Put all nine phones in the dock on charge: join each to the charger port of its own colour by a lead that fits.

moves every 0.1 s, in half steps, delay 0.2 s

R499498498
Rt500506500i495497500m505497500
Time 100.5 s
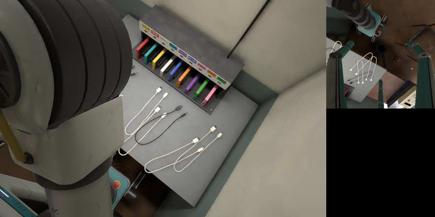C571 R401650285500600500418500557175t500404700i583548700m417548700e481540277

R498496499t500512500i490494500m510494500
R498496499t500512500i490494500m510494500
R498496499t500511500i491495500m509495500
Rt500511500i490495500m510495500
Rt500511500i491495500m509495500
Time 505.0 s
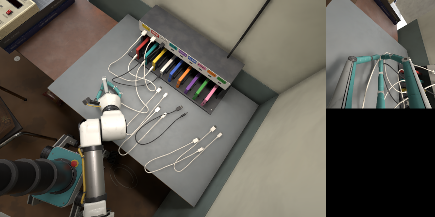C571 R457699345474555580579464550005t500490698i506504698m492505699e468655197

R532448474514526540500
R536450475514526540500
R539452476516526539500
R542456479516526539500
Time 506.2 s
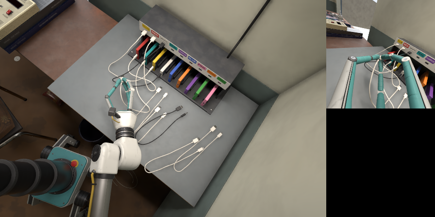C571 R478677337490519598598518507005t500490699i507504698m492505699e461645179

R560480520514526540500e475532522
R560484528514526540500e460548535
R562488534516526539500e446560549
R562492540514528540500e432570566
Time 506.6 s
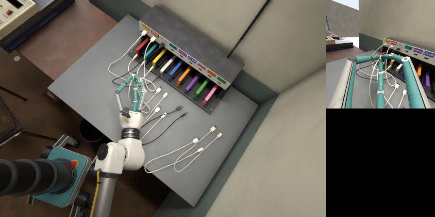C571 R489673339501510599592538495005t500490699i507504698m492505699e458648180

R564494546514528540500e422576583
R563498552513528538500e415578602
R564504561513528538500e414576619
R564508569514528540500e415570637
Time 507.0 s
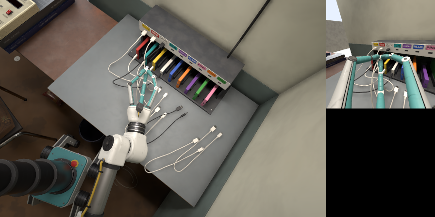C571 R500671345514503599581558486005t500490699i507504698m492505699e448659190

R562512576514526540500e421562650
R556514575513524536500e429548650
R546514572512522532500t499507498i499498500m506493497e441534640
R536512560509518524500e457520615
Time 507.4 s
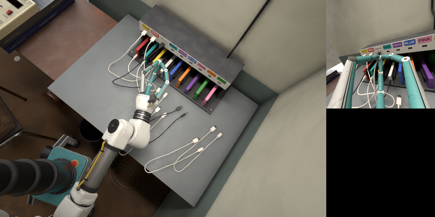C571 R513673357530500596562576481005t500490699i507504698m492505699e433672216

R526508545506512519500t500505499i494497498m507496498e472512588
R519504528503508512500e485506556
R513500515e496502530
Rt500506498i494496497e502500514
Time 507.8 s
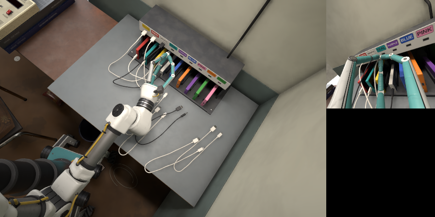C571 R520675365537499593551584480004t500491699i506503699m492506699e427675232

hold
hold
hold
hold
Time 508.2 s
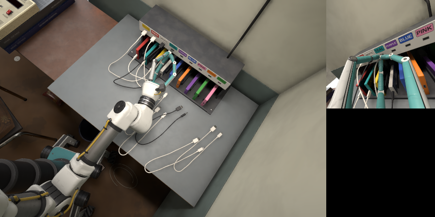C571 R521675366538500593550584480004t500491699i506503698m492506699e427675234

R500494500494498508500
R504492501487496514500
R505492503487496514500
R502494501490498509500
hold
